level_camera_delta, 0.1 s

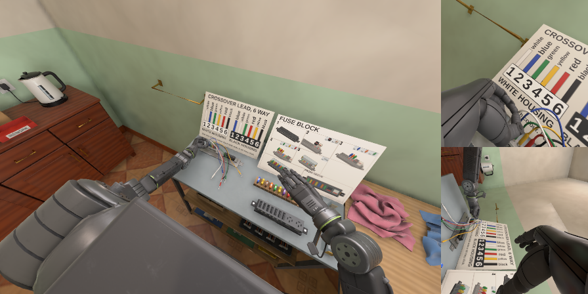R 233 456 212, 11 63 77, -70 -50 51, 81, tips 13 -10 103, 18 89 104, 3 90 105, -11 90 102, -24 88 86. L -71 635 571, 89 27 37, 39 1 -92, 0, tips 14 -33 91, 16 -44 91, 6 -37 55, -8 -35 50, -18 -34 45. Base. Head 29 50. Camera 700, 0 77 64, 100 0 0

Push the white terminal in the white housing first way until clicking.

R500500501500500500500t500500500i500500500 L498510499499500500500t501495497i501505497m500500501r500500500l500500501 B500500500 E500500
